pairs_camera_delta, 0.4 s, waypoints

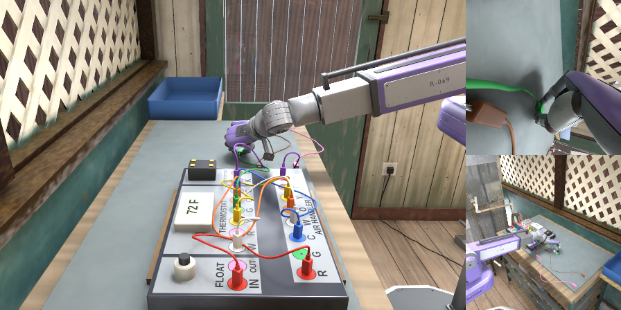R 24 -11 1131, 13 38 92, -98 -7 17, 1, tips 14 36 123, 15 66 123, 6 36 87, -9 32 79, -18 33 70. Base. Camera 467, 0 -92 -40

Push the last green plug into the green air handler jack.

position x=+0 y=+0 z=+0 rotation rx=+0.0 ry=-0.1 rz=+0.1 grip=-1 thumb thumb_x=+2 thumb_y=+8 thumb_z=-1 index index_x=+1 index_y=-5 index_z=-1 middle middle_x=+0 middle_y=+0 middle_z=+1 ring ring_x=+0 ring_y=+0 ring_z=+0 little little_x=+0 little_y=+0 little_z=+0 | base forward=+0 left=+0 turn_left=+0.0
